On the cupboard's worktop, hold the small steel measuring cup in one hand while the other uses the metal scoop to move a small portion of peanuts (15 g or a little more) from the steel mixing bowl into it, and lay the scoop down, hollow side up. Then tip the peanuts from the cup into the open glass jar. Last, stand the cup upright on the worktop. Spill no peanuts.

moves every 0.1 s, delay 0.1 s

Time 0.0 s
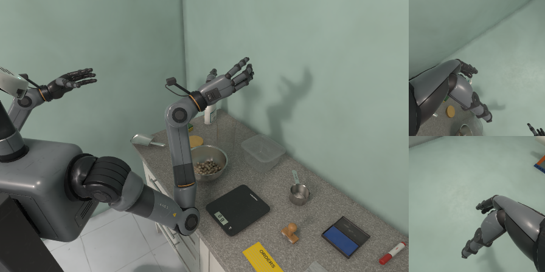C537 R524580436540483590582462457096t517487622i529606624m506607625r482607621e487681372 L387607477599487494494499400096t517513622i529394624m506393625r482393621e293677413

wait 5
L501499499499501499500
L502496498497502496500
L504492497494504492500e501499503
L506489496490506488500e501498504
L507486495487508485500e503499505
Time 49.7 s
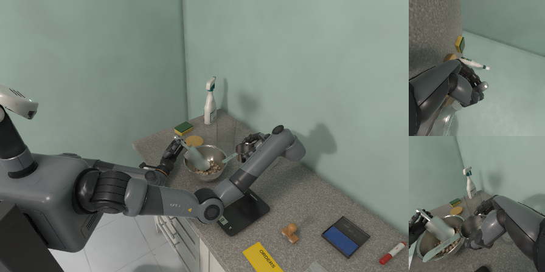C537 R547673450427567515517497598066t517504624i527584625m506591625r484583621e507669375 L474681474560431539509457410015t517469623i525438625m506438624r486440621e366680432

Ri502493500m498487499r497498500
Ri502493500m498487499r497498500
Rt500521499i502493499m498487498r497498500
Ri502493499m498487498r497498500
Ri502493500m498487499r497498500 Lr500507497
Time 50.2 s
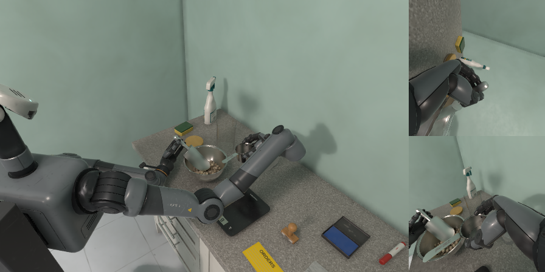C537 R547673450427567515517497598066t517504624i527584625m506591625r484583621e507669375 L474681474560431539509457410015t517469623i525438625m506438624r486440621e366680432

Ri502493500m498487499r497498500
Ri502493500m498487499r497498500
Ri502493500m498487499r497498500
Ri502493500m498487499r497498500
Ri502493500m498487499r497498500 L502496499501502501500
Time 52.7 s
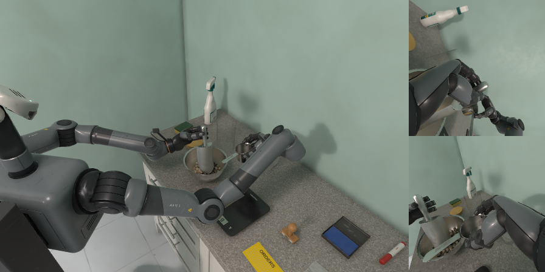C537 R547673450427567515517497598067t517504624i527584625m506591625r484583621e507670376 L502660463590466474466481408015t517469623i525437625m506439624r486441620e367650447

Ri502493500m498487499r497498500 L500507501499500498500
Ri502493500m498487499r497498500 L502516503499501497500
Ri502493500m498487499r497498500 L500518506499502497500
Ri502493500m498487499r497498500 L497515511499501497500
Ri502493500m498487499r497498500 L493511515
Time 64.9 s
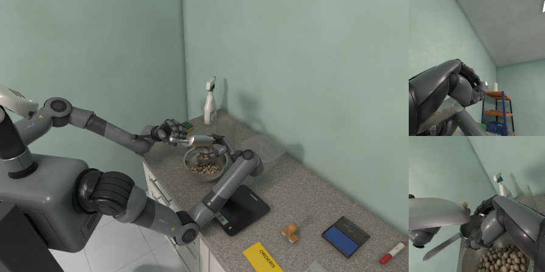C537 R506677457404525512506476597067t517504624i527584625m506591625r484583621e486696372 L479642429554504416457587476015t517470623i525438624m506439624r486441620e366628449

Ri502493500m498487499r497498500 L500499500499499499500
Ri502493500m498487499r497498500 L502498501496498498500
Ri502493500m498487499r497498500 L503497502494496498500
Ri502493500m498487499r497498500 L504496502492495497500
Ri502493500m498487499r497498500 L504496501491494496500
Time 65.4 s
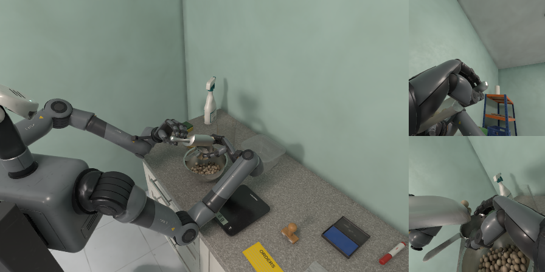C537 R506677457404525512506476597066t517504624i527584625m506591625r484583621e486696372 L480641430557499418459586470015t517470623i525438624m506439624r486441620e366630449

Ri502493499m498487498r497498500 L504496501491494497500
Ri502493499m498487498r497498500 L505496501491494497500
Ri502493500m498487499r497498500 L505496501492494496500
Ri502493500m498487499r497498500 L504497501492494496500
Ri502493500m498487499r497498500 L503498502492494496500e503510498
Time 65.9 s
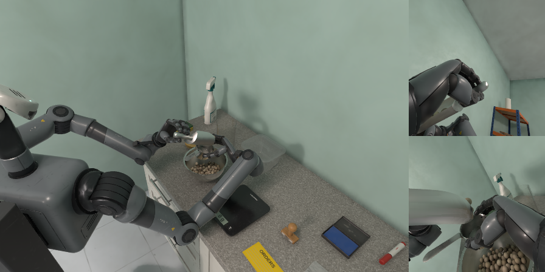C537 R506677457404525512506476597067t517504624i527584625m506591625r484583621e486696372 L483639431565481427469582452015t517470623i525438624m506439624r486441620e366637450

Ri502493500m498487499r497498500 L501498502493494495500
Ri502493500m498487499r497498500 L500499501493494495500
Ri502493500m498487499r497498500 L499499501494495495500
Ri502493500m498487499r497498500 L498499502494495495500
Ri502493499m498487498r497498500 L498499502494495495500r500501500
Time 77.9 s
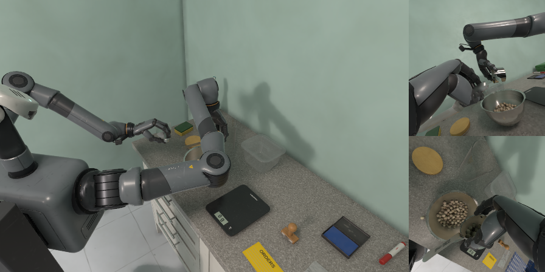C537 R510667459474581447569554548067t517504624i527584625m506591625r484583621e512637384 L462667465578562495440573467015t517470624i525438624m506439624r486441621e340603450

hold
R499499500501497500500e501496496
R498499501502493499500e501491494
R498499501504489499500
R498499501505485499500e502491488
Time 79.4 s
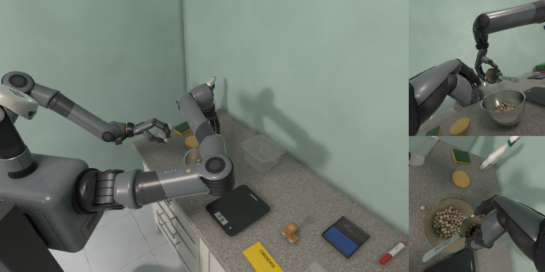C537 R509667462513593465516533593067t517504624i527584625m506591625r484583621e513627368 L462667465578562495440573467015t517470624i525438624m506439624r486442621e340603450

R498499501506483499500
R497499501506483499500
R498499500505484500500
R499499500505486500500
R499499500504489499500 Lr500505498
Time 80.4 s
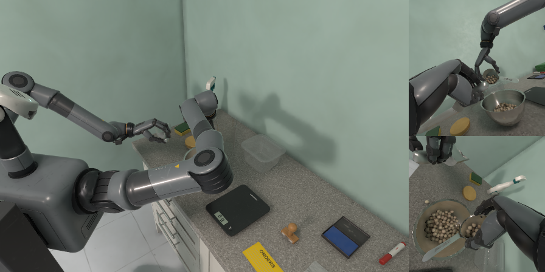C537 R508667463525596486476520595067t517504624i527584625m506591625r484583621e509612357 L462667465578562495440573467015t517470624i525438624m506439624r486442621e340603450

R499499500
R500499501 L499500501
R503497504 L498503506501501503500
R507495509500501500500 L497507511501504506500
R510493514501502500500 L496511518501506510500
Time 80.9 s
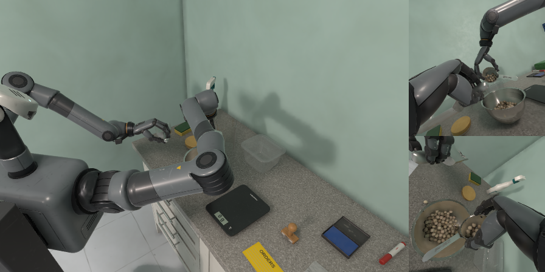C537 R509666464525596486476520595067t517504624i527584625m506591625r484583621e510614358 L461668467576564494437571468015t517470624i525438624m506439624r486442621e340603450

R512491517501502500500 L494514523501508513500
R512491516500502500500t500522499 L493513524501508513500e488523509
R510493515500502500500 L493513523501506512500e496517506
R509493514500502499500 L494514522501505511500e512501500
R512491515501502499500 L493520524501506514500e532487493
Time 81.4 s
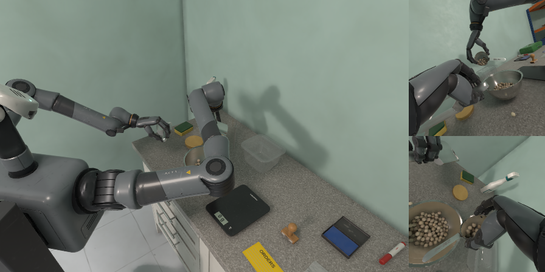C537 R515662473524596486480519596067t517504624i527584625m506591625r484583621e514628368 L457676479558580485419554478015t517470624i525438624m506439624r486442621e336611453

R515491517501503500500 L492523526501505515500e538488491
R516492519500503500500 L492522524502496511500
R513492519500502500500 L493519520503488505500
R507494513 L494511513503488501500t504467486i499518493
R503496508501501499500 L498506502502491500500
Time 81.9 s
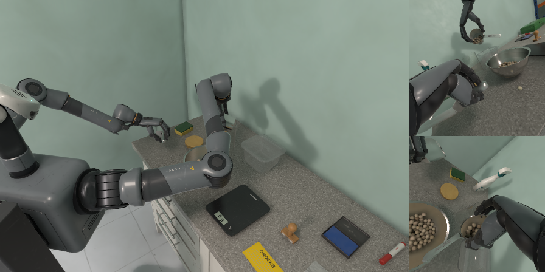C537 R523658483523596485484519597067t517504624i527584625m506591625r484583621e513635381 L453688492543590490412539474015t517470624i525438624m506439624r486442621e345610452

R503497505 L501502499503493499500
R506498505501501499500 L498500504503493499500
R506499507500501500500 L494501511503491499500
R507499512500502500500 L496505511503488498500
R511500515501503499500 L496509511504484497500
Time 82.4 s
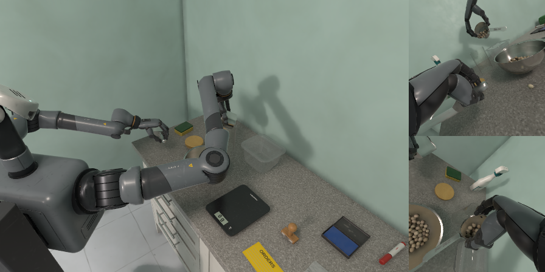C537 R526658487523596485486518597067t517504624i527584625m506591625r484583621e511636386 L451691494544590500417540462015t517470624i525438624m506439624r486442621e327640456

R513500517501502500500 L495511511504481497500
R514500517501502500500 L496512510504481498500
R513500517501503499500 L497513510504481498500
R513500518 L497513509504482498500e510537481
R513500518501502500500 L498512506504486498500
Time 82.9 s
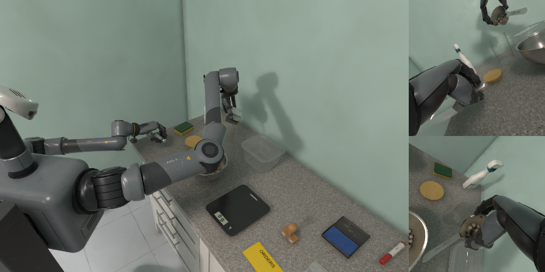C537 R533658497523596485491517598067t517504624i527584625m506591625r484583621e507637398 L448699501542588521436546438015t517470624i525438624m506439624r486442621e327671447

R513500517501503500500 L500510504503490498500
R513501517 L500511503502493499500
R512500517501502499500 L500513501502496500500
R510500515501502499500 L500514500501498500500
R507500511 L500514500
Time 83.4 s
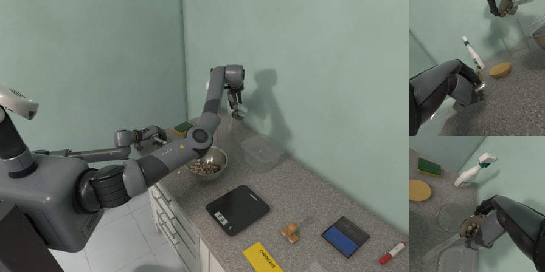C537 R540659506522596485495517598067t517504624i527584625m506591625r484583621e498633412 L448706503540586531447549431015t517470624i525438624m506439624r486442621e331683440

R504499505500501499500 L500514499
L500513499
L500507499
L500502499
R500499500
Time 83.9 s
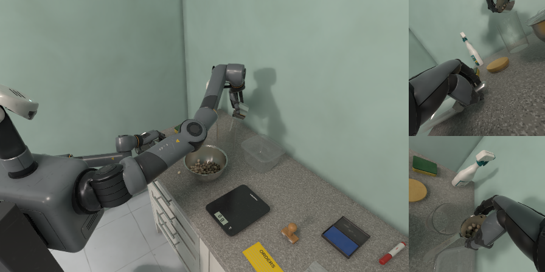C537 R542659508522596484496517598067t517504624i527584625m506591625r484583621e493631417 L448712503540586531447550431015t517470624i525438624m506439624r486442621e332686437

hold
hold
L500500499t502473490i499515495m500506498r500504498
L500501499t501489497i500506498m500502499r500502499
L500501500t500501500i500499500m500499500r500499500
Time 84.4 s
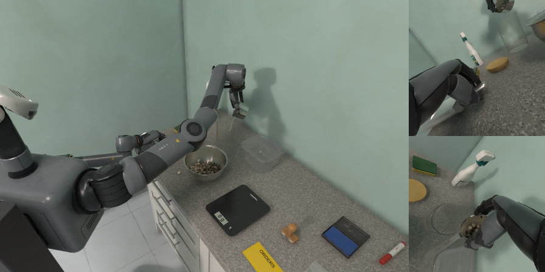C537 R542659509522596484496517599067t517504624i527584625m506591625r484583621e493630417 L448712503540586531447549431015t517470624i525438624m506439624r486442621e332686437

Lt500501500r500499500
Lt500501500i500498500m500498500r500498500
L499498499t500501500i500498500m500498500r500497500
R497500499500500497500 L496492497t500505500i500495500m500495500r499493500
R494502499500500493500 L493484494t500510499i501490500m500489500r499487500e489493506
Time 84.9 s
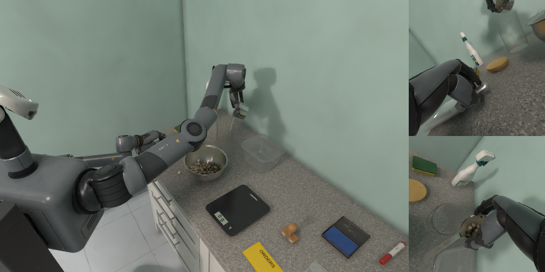C537 R541659509523596484497517599067t517504624i527584625m506591625r484583621e493630417 L448712503540586531447550431021t517473624i525435624m506436624r486439621e332686437

R492504498499500490500 L490478492i501490500m500489500
R491504498498500488500 L487474490r499490500
R490505499498500486500 L485471489t500502500
R489505499499500486500 L484468488
R490505498499500487500 L483466486e481486507
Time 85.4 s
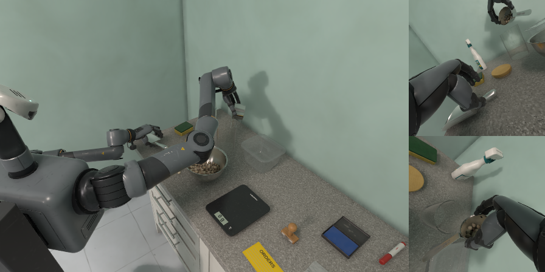C537 R538661508544588483501519598067t517504624i527584625m506591625r484583621e499637410 L441698498540586531447550431042t517483623i526424624m506425624r485424621e324682440

R490505498499500488500e506503491 L483464484e481485507
R493503499499500489500 L484467485e484487505
R494502500499500490500 L486472487e487488504
R495502500499500491500 L489479491
R496502500499500491500 L493486494
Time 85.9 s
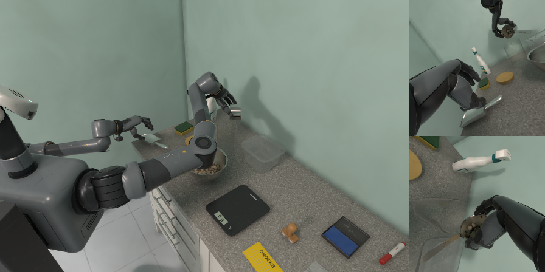C537 R534662507561577482505520598067t517504624i527584625m506591625r484583621e502639406 L433681490540586531447550431042t517483623i526424624m506425624r485424621e315676442

R496502500499500491500 L497493497
R496502500499500491500 L499498499
R495502500499500491500
R495502500499500491500
R495502500499500492500
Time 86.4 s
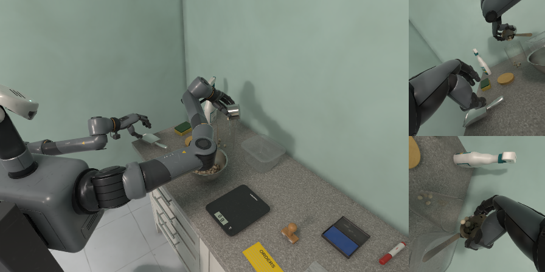C537 R532663507574565481508520598067t517504624i527584625m506591625r484583621e502641406 L432679489540586531447549431042t517483623i526424624m506425624r485424621e313674443

R496502500499500492500
R496502500499500491500
R495502501499500491500
R495502501499500491500
R496501500499500491500
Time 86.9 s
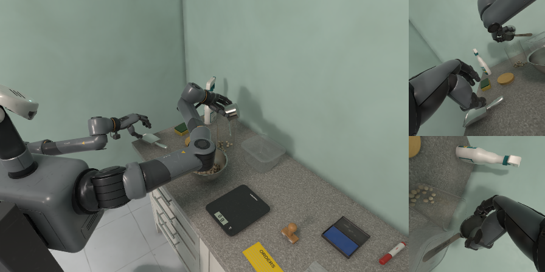C537 R530664508583552480511520597067t517504624i527584625m506591625r484583621e502642406 L432679489540586531447549431042t517483623i526424624m506425624r485424621e313674443

R497501500499500492500
R497501500499500493500
hold
R498500500
hold
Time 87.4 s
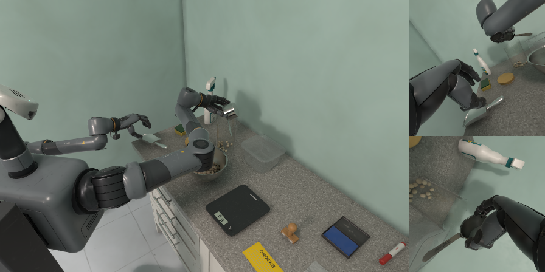C537 R529664508589541479514520597067t517504624i527584625m506591625r484583621e501644407 L432679489540586531447549431042t517483623i526424624m506425624r485424621e313674443

hold
Lm500499501
Lt500503501i500495501m500504499r500501500
Lt500512502i501486502m500519488r501512496
Lt500522501i502477501m500527472r502532476
Lt500524498i502478498m500525457r502534457
Lt500518497i501485497m500513468r501520458
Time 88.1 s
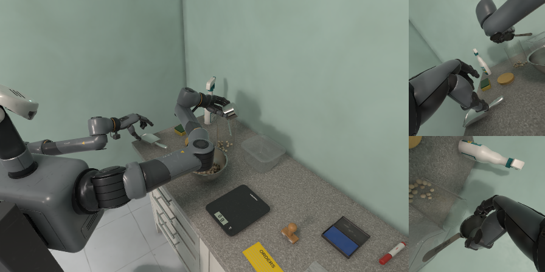C537 R529664508589541479514520597067t517504624i527584625m506591625r484583621e501644407 L432679489540586531447549431056t517499625i528404626m506448604r487448606e313674443

Lm500505483r500506473
Lm500502494r500500487
Lm500500495
Lr500500497
Re499507499
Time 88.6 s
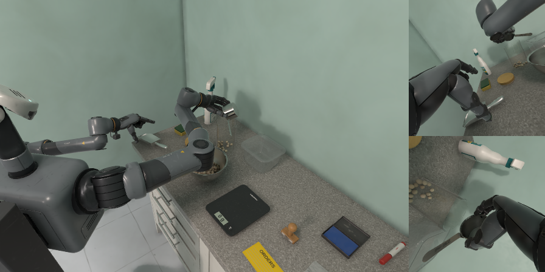C537 R529664508589541479514520597067t517504624i527584625m506591625r484583621e501644407 L432679489540586531447549431070t516512622i529395624m506457576r487460568e313674443

Re496518501 Lr500500499
R500500500500500499500e493524503
R501500500e492524502
Re490523505
Re489522505
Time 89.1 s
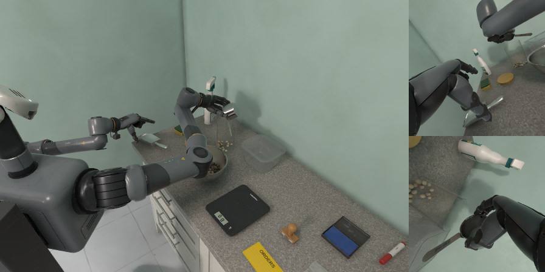C537 R529664508589541480513519597067t517504624i527584625m506591625r484583621e498653408 L432679489540586531447549431071t516513622i529395624m506456575r487460567e313674443

R500499499e488521505 Lt501499501i500502501
R502497499500501503500e490513505 Lt500493501i499507501
R505494499501502507500 Lt500489501i499511501
R509489498502502512500 Lt500487501i499512501
R513486498503503517500 Lt500488496i499512495
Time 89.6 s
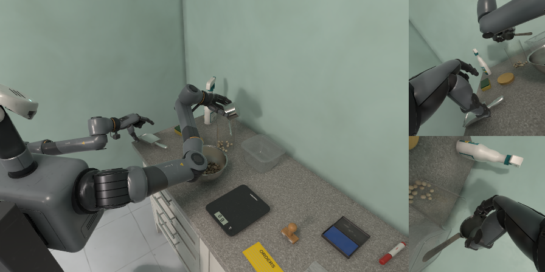C537 R530663508585548478514520597067t517504624i527584625m506591625r484583621e493661411 L432679489540586531447549431057t517504623i528404625m506456575r487460567e313674443

R515484497503503519500 Lt500487488i499511490
R515484497503504520500 Lt500487485i499511485
R516485492506506518500 Lt500489488i499510488
R516488487510508515500 Lt500490495i499510494
R517492480513511510500 Lt500498500i500500499
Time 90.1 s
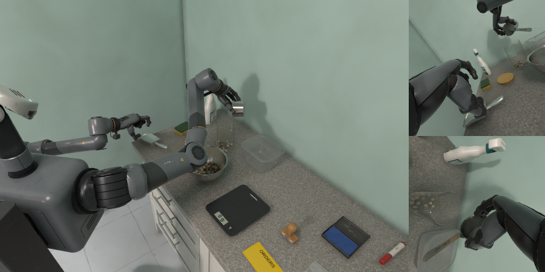C537 R538656505561576477516516597067t517504624i527584625m506591625r484583621e493653414 L432679489540586531447549431027t517484609i527424610m506456575r487460567e313674443

R516495475515513505500 Lt501492498i500507498m500500498r500500498
R515498473515514503500 Lt500498499i500504500m500500501r500499500
R515498473515515502500 Lt500497499i500505500m500500501r500500501
R513499474515514502500 Li500500501m500500501r500500501
R513499474515514502500 Lt500495498i499507497m500500498r500500499
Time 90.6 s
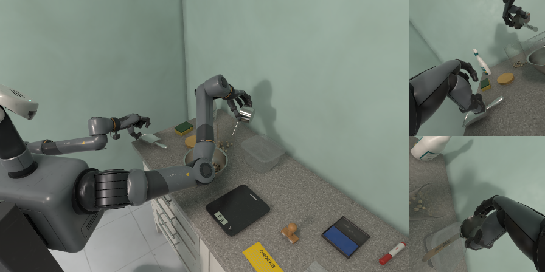C537 R546655492548587488540491591067t517504624i527584625m506591625r484583621e499660403 L432679489540586531447549431018t517478607i526430609m506456575r487460567e313674443

R514499474515515502500 Lt500502500i500501500m500500499r500501500
R514499473515515502500 Lt500500501m500500501r500500501
R514499474514514502500 Lt500501501m500500501r500500501
R514499474514514502500
R513500474515514502500 Li500499500
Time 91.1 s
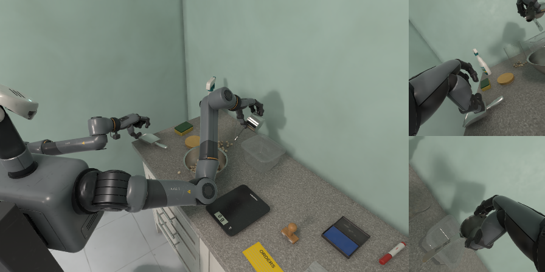C537 R554654477543590502563469571067t517504624i527584625m506591625r484583621e501671391 L432679489540586531447549431016t517476608i526432609m506456575r487460567e313674443

R513500474515515502500
R513500474515515502500
R513500474514514502500
R514501474514514502500
R515503475515514502500e494513488
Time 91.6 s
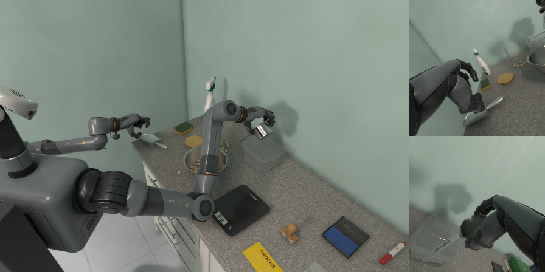C537 R562654463541590517581456539067t517504624i527584625m506591625r484583621e499680382 L432679489540586531447549431016t517476607i526431609m506456575r487460567e313674443

R516507476515515502500
R518508477515515502500
R518510478515514502500 L504502497498498500500
R518511478515514502500 L511505492495495500500
R519512478515514502500 L518509487493492501500
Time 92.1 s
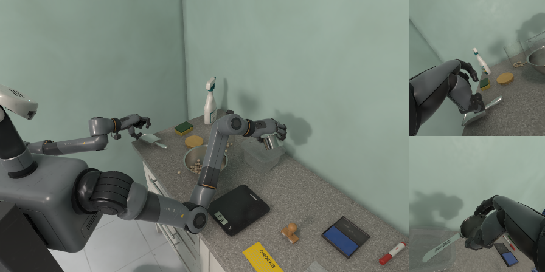C537 R572658451544584531588453502067t517504624i527584625m506591625r484583621e494688377 L433679488539587530448548429016t517476607i526431609m506456575r487460567e314674443

R519512478515514502500 L524512483490489501500
R519511478515515502500 L528514479488487501500
R519511478515515502500e493506499 L530516478488487502500e545506498
R519511478515514502500 L530518478487487502500e546504495
R518511478515514502500 L530520477487486501500e546504491
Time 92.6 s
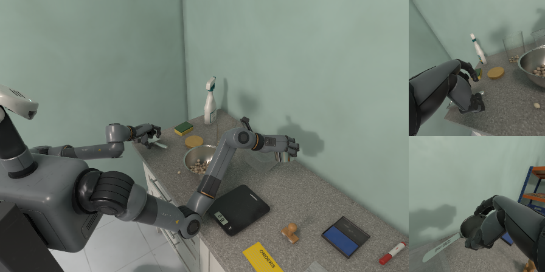C537 R583665439551575542586462465067t517504624i527584625m506591625r484583621e488693376 L447687477532593519465530411016t517476607i526431609m506456575r487460567e334679443

R518511478515515502500 L531523476487486501500
R518512478515515502500 L531527477487487502500
R518514479515514502500 L529528479488488501500e538501484
R518517480515514502500 L525526480490489501500e531493491
R517531483513513502500 L520522484492491501500e523488497
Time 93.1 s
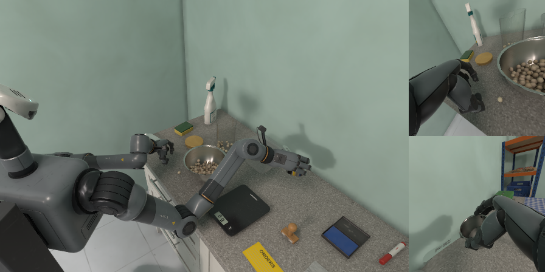C537 R594671427560565547573481434067t517504624i527584625m506591625r484583621e485695379 L464702464527596504489507401016t517476607i526431609m506456575r487460567e358681435

R515547487510510501500 L513515490494494501500e515488501
R511551492508507500500 L507508494496497500500e508493501
R508546495505505500500 Le502497501
R504533497503503500500
R502523498
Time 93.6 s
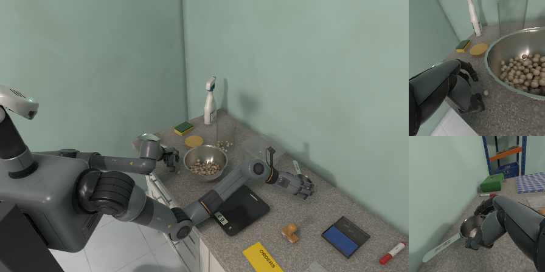C537 R601695422566558548562494422067t517504624i527584625m506591625r484583621e480699378 L469707460526597499498500400016t517476607i526431609m506456575r487460567e366676435

R501517499501501500500
R500515499 L500500500
R500515500
R500514500500500501500
R500510500
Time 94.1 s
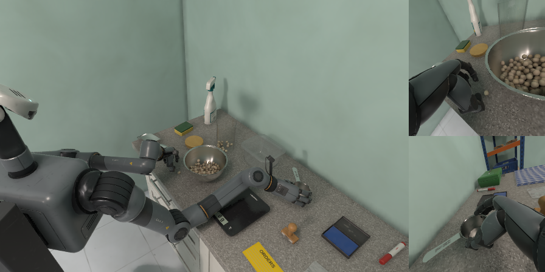C537 R601705422566558548561495421067t517504624i527584625m506591625r484583621e478700377 L469707460526597499497500400016t517476607i526431609m506456575r487460567e366676435

hold
hold
Rt502522499r500497499
Rt502518500i499491500m500490499
Rt500508500i500496500m500496500r500499500
Rt499500500i500501500m500501500r500501501
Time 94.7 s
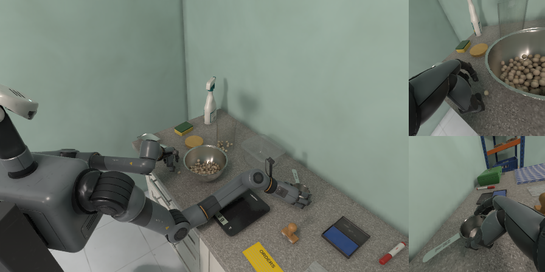C537 R601707422566558548561495421067t517504624i527584625m506591625r484583621e478700377 L469707460526597499497500400016t517476607i526431609m506456575r487460567e366676435

Rt499499500r500502501
Rt500499500i500503500m500502500r500502500
Rt500498500i500503500m500502500r500502500
Rt500496500i501505500m500504500r500505500
Rt500489499i501514500m500509500r499515500
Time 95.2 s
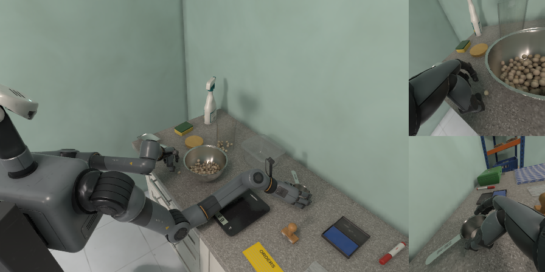C537 R601707422566558548561495421072t517501624i527586625m506593625r484586621e478700377 L469707460526597499497500400016t517476607i526431609m506456575r487460567e366676435

Rt500487498i501515500m500513500r498519500
Ri501511499
Ri501507498r499508499
hold
Rt501500500
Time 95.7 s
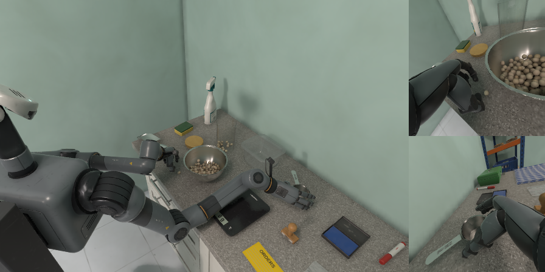C537 R601707422566558548561495421096t516487622i529601625m506607625r482606622e478700377 L469707460526597499497500400016t517476607i526431609m506456575r487460567e366676435

hold
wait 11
R498493498
R496485497
R493477496
R491472494e500501496
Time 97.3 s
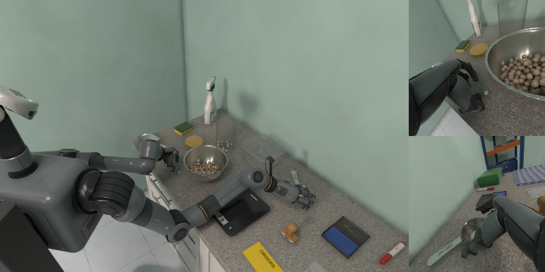C537 R601703421566558548561495421096t517487622i529603625m506607625r482607621e478700377 L469707460526597499497500400016t517476607i526431609m506456575r487460567e366676435

R490469493 L501507500e500498502
R489467492 L503517501e500494505
R487464491 L504521501e500492506
R485462489 L504521501e501492505
R485464489 L503517501e501493504
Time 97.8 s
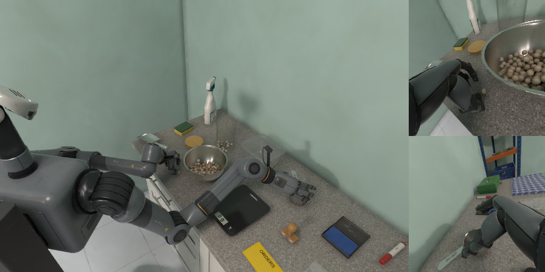C537 R595686417566558548561496421096t517487622i529603625m506607625r482607621e478701376 L470713461526597499498500400016t517476607i526431609m506456575r487460567e366674437

R487469491 L502512500e501494503
R490476494 L502511499e502496501
R493482495 L502510500e502496501
R496490497 L502506500
hold
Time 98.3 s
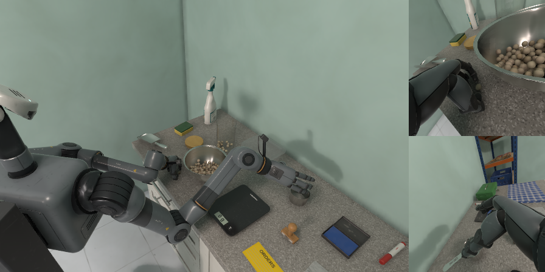C537 R588671413566558548561496421096t517487622i529603625m506607625r482607621e479700376 L471721461526597500498500400016t517476607i526431609m506456575r487460567e367671438

hold
L499500500
hold
hold
L499501500
hold
hold
hold
hold
hold
Lt499501501
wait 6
Lt498501500
hold
hold
Lt499501501
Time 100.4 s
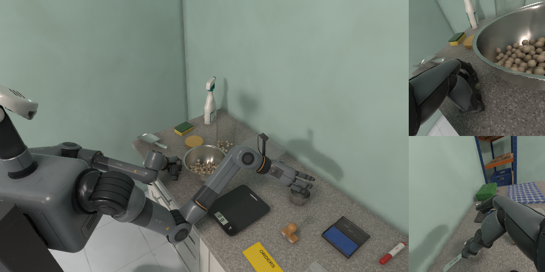C537 R588670412566558548561496421096t517487622i529604624m506607625r482607621e479700376 L471721461526597499498500400017t517476608i526431609m506456575r487460567e367671438

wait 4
Lt500501501
Lt500499501i500502500
L501501500t500493500i499505500
L502501501t500495500e502494503
L502501501i499505500e502493503
Li499505500
hold
Lt501498500i500503500
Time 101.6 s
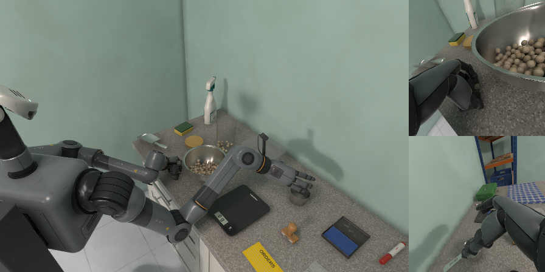C537 R588670412566558548561496421096t517487622i529604624m506607625r482607621e479700376 L472721462526597499498500400008t517471607i525438609m506456575r487460567e368669439

Lt500497500
Lt500497500
Lt500499500
Li500503499m500500499r500500498
Lm500500497r500500497
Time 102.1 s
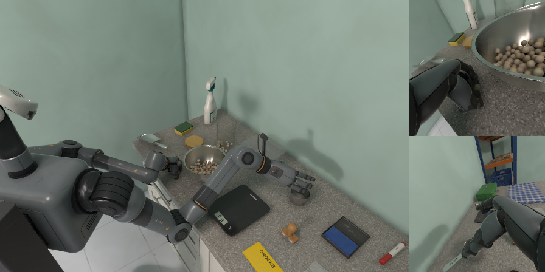C537 R588670412566558548561496421096t517487622i529604624m506607625r482607621e479700376 L472721462526597500498500400004t517469607i525440609m506456575r487460567e368669439

Lt500499500i500503499r500500497
Lt500498500i500498500m500500501r500500501
Lt500497500
hold
Lt500498501r500500501
